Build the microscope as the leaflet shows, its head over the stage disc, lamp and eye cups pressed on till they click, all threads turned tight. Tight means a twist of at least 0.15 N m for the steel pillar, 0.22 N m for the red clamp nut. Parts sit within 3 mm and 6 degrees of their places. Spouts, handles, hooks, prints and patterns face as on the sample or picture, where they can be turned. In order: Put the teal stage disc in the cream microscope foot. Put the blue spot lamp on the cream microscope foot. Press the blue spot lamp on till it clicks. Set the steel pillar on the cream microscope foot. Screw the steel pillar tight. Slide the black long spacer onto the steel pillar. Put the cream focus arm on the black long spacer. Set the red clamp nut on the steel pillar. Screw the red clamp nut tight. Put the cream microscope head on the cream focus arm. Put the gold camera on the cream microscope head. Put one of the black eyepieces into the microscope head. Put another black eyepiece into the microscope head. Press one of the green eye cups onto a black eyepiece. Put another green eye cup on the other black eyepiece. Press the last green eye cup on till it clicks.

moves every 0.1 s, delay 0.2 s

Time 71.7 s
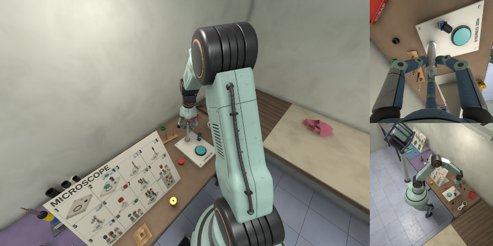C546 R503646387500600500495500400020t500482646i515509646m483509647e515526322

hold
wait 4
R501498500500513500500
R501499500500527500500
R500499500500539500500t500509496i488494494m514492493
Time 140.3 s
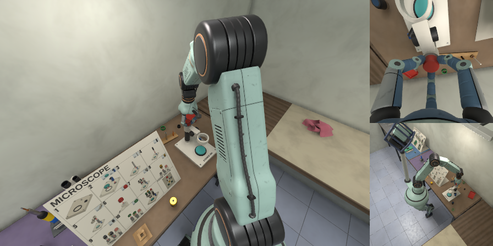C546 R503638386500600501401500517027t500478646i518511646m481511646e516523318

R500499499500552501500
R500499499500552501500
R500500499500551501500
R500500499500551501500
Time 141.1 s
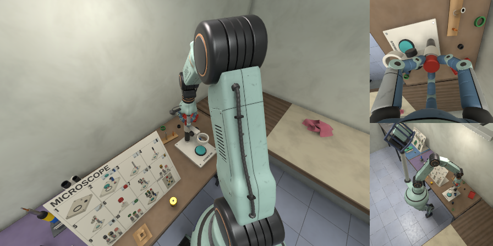C546 R503638386500600501523499597027t500479646i519511647m481511646e516523318

R500499500499552501500
R500500500500551501500
R500500499500552501500
R500499499500552501500
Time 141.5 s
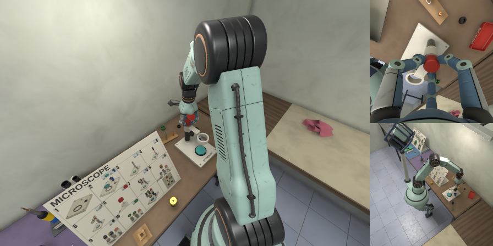C546 R503638386500600500578500562027t500478646i519511647m482511646e516523318

R500499500500552501500t500512495m515488491
R500500500500552501500
R500499500500552501500
R500499500499551500500
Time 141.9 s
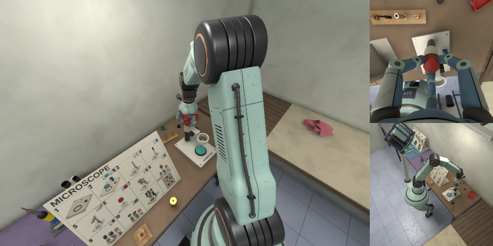C546 R503638386500600500599500490027t500478646i519511647m482511646e516523318

R499500500499552500500
R499500500500550501500
R500499500500543501500
R500499500500533500500t500510496i486493493m511492494
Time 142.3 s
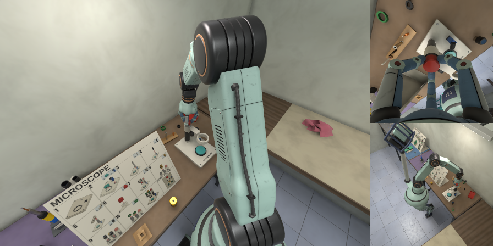C546 R503638386500600500565500424027t500478646i519511647m482511646e516523318

R500500500500518500500t500504498i495498498m504497498
Rt500499500i501501500m499501500
Rt500497500i503501500m497501500
R500500500500497500500t500496500i504502500m496502500
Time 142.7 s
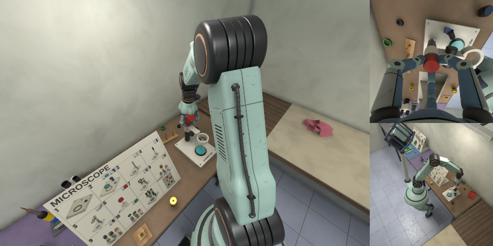C546 R503638386500600500539500408029t500477647i520511647m481512646e516523318

R500500500500485500500
R500500500500472499500
R500500500500459499500t500499500i501501500m498501500
R500500500500450499500t500499500
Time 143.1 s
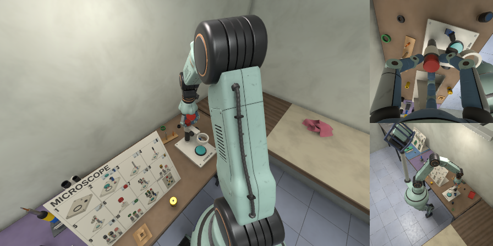C546 R503638386500600500564500423038t500473647i524513647m477513646e516523318

R500500500500446499500
R500500499500445500500
R500500499500445500500
R500500500501446499500
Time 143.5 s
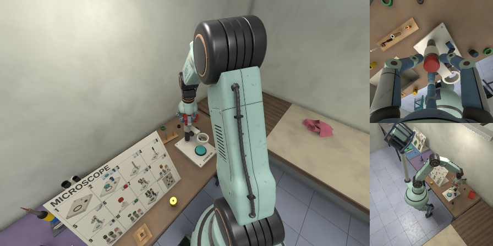C546 R503638386500600500598500483039t500472647i524514647m476514646e516523318

R500500501501445499500
R500500500500445499500
R500500500500445499500
R500500500500445500500
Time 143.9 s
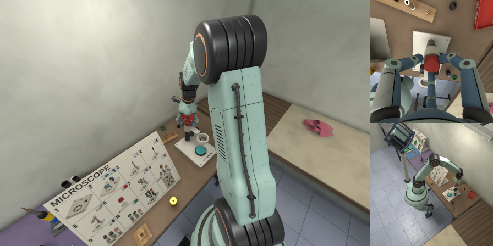C546 R503638386500600501580499560039t500472647i524514647m476514646e516523318

R500500500500445500500
R500500500500445499500
R500500500500445499500
R500500500500445499500
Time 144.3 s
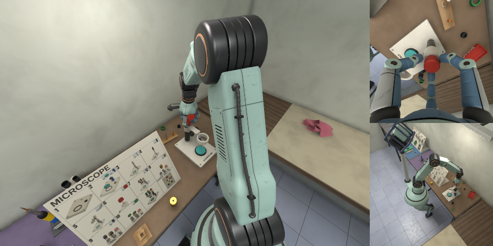C546 R503638386500600500511500599039t500472647i524514647m476514646e516523318

R500500500500446499500
R500500500500445499500
R500500500500445500500
R500500500500447500500t500505500i495497500m504498500
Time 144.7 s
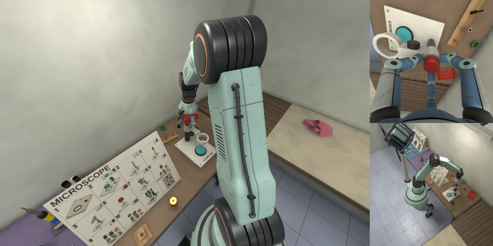C546 R503638386500600500427500569039t500472647i524514647m476514646e516523318

R500500500501455499500
R500500500501465499500t500505500i495497500m504498500
R500500500500480500500t500505500i495497500m504498500
R500500500500494500500t500500499i495497500m499500500
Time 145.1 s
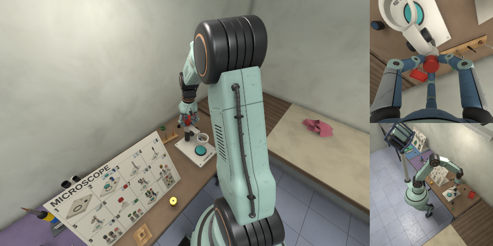C546 R503638386500600500401500515031t500477647i520511647m479512647e516523318

Rt500505498i494496497m506497498
R500500500500502500500t500510496i488493493m512493494
Rm513493494
hold
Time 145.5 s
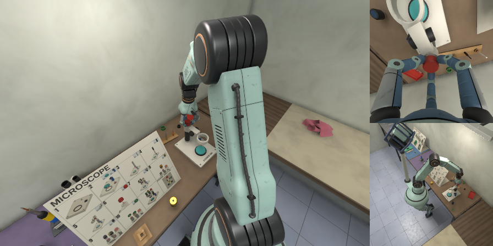C546 R503638386500600500401500514028t500478646i518511647m479512646e516523318

Ri489493494
hold
R500499500500502500500t500513494i484490491m517490492
R500499500500513500500t500524487i471483479m530483480
R500500500500527500500t500535476i459476462m541476463
R500499500500540501500t500537474i457476458m542475460
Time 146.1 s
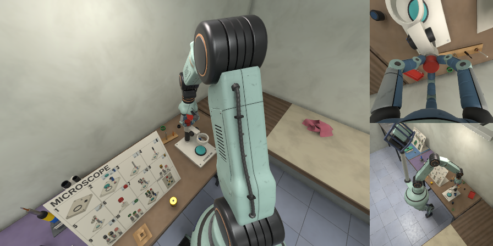C546 R503638386500600500403500522027t500479646i518510646m481512646e516523318

R500499500500548501500i456476457m541474459
R500499500500553501500t500537474i456476456m542473459
R500499500500554501500t500538471i454475451m543472454
R500499500500554501500t500541468i452474446m545471449
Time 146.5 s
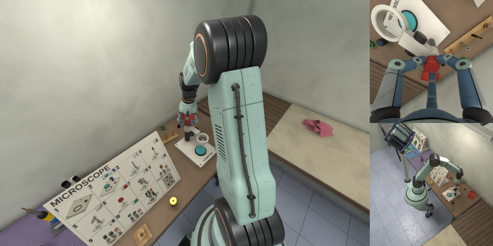C546 R503638386500600500430500572025t500480645i518509646m482513645e516523318

R500499500499554501500
R500498500499554501500
R500498500500554501500m544470449
R500499500500555501500
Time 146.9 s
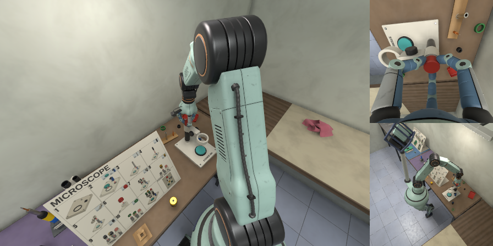C546 R503639386500600500503500600025t500480645i518509646m483513645e516524318

R500498500500553501500
R500498500500546500500
R500499500500536500500
R501498499500527501500
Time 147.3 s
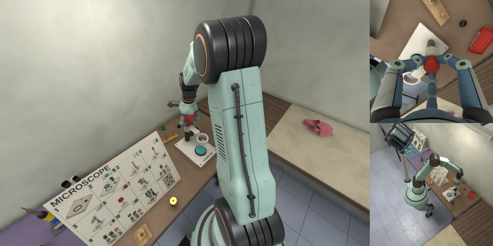C546 R503639386500600500572500569025t500480645i518509646m483513645e516523318

R501498499500521501500i451475445
R500498500500518500500
R500498500500518500500
R500498499500518501500
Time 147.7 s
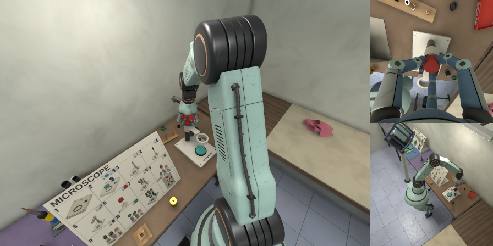C546 R503639386500600500594500534025t500480645i519509646m483513645e516523318

R501498499500517501500m543469450
R501498499500517500500
R500498499500517500500
R500498499500515500500
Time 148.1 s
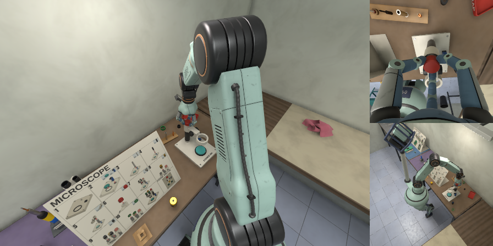C546 R503639386500600501599500512025t500480645i519509646m483513645e516523318

R500498499500512501500
R500498499500511501500i450477444m542468450
R501498500500510500500
R500498500500510500500
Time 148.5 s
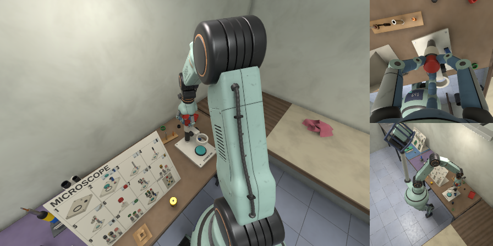C546 R503639386500600501600500491025t500480645i519508646m484513645e516523318

R500498499500510500500
R501498499500508500500
R500498499500506500500
R500498499500504501500
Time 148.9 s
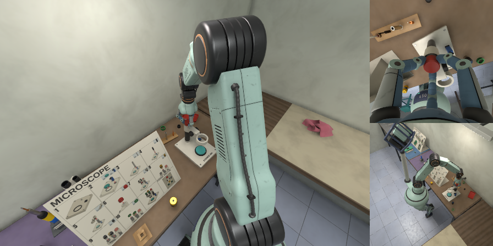C546 R503639386500600500597500477025t500480645i519508646m484513645e516523318

R501498499500504501500
R501498499500504500500t501540469i449478444m541467451
R500498499500504500500
R500498499500505500500
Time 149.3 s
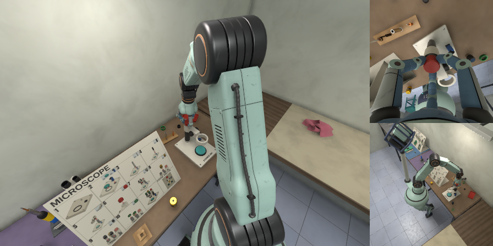C546 R503639386500600500596500473025t500480645i519508646m484513645e516523318

R500498499500505500500
R500498499500504500500
R501498499500504500500t501540469i449479444m540466451
R501498499500505501500
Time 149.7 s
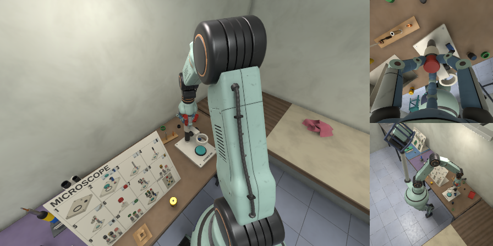C546 R502639386500600500595500468025t500480645i519508646m484513645e516523318

R500498499500505501500
R500498499500504500500
R500498499500504500500
R500498499500505500500t501540469
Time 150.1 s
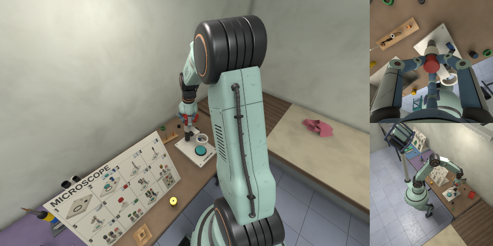C546 R503639386500600500593500463025t500480645i519509646m484513645e516523318

R500498499500505500500t501540469m540465451
R500498499500505500500t501540468i449480443m540465450
R500498499500505501500t501540469
R500498499500504501500t501540469
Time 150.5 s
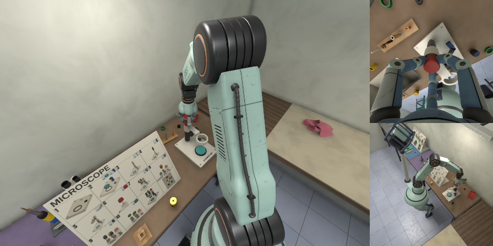C546 R503639386500600500591500459025t500480645i519509646m484513645e516523318

R500498499500504500500t501540469
R500498499500505500500t501540469
R500498499500505500500t501540469i449480444
R500500499500499500500t502540469
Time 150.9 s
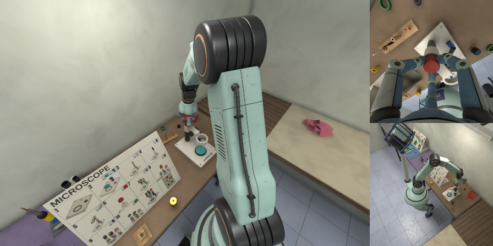C546 R503639386500600500589500454025t500480645i519509646m483512645e516524318

Rt502540469m540465450
Rt502540469
Rt502540469
Rt502540469
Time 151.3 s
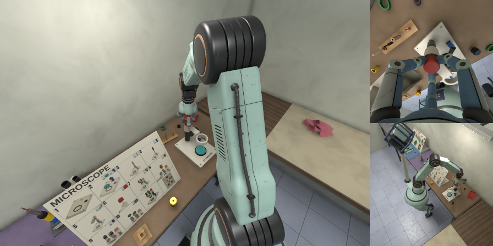C546 R503639386500600500590500456025t500480645i518510646m483512645e516524318

Rt501525486i462485472m530475475
Rt500503499i496498499m503497499
Rt500498500i501501500m499501500
Rt500497500i502503500m497501500
R500500500500500500500t500492500i506506500m492503500
R500500500500500500500t500490501i507507500m491503501
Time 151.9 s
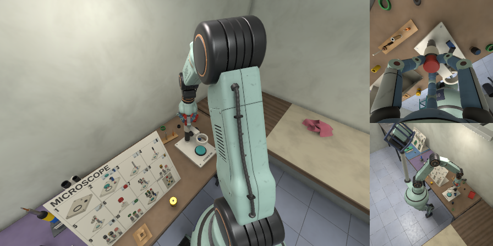C546 R503639386500600500590500456030t500477646i521510647m482514646e516523318

R500496500500501500500t500493501m493502501
R500488500i503502500
R498477498502499501500t500490500i509505500m490505500
R493466495507497501500t500479500i518510500m481511500
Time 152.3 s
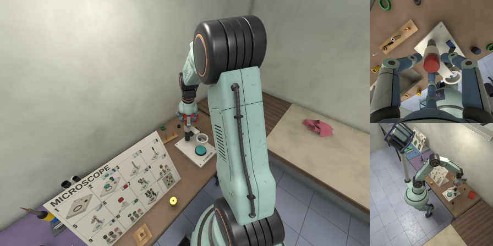C546 R503637386500600500589500455047t500468646i528517647m473516646e516523317

R488460491512496502500
R484458489515495503500
R482457487516494504500
R482457487516493504500
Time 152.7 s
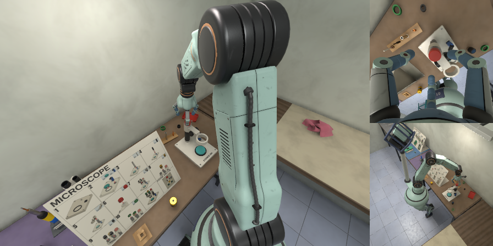C546 R498620384497599516592509461087t500448647i544526647m456526646e518514301

R481458487516493505500
R479459486516493505500
R478463484515492506500
R476469484515492506500
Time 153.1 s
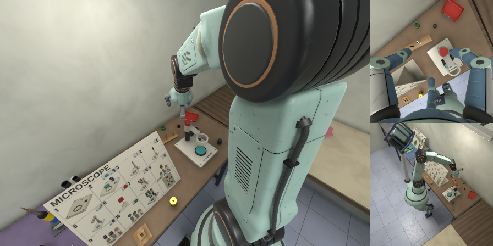C546 R490604379489593536594522473089t500447646i546527647m454527646e524508281

R476475484515492506500
R474482483514491507500
R470488481512489507500
R463494477510487506500
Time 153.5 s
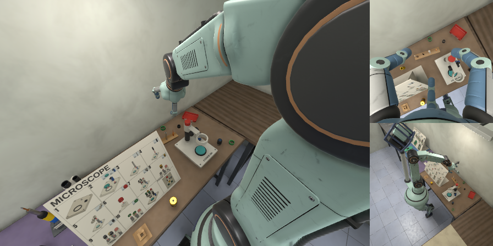C546 R478591372474579556593535493090t500447646i546527647m454527646e531507266

R458499474506486504500
R454500473503486502500
R453501473500485501500
R453501472499485501500
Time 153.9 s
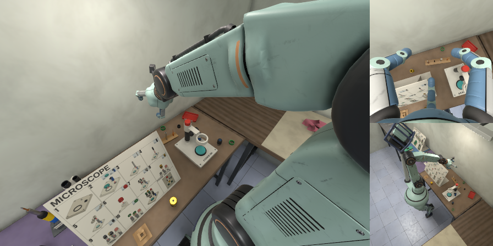C546 R463589364460571558591540513090t500447646i546527647m454527646e535507265

R453500472499486501500
R452500472499486501500
R452501472499486500500
R452501472499487500500
